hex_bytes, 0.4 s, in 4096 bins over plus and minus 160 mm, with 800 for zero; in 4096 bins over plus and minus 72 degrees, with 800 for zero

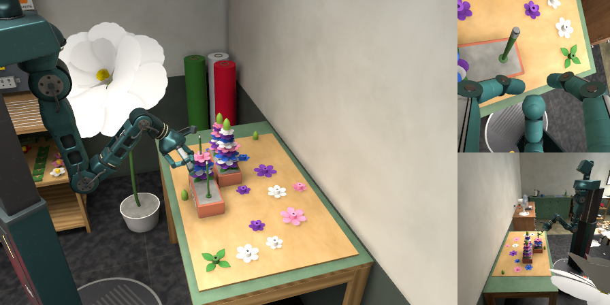R -151 776 1062, 46 83 -32, -46 -9 -89, 31, tips 0 -21 144, 25 14 153, 19 -11 99. Base. Camera 1731, -1 55 84, 100 1 0

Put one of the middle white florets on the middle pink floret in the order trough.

ACAA2ABD57F47DC882CA380080380D800800800800800800800800800
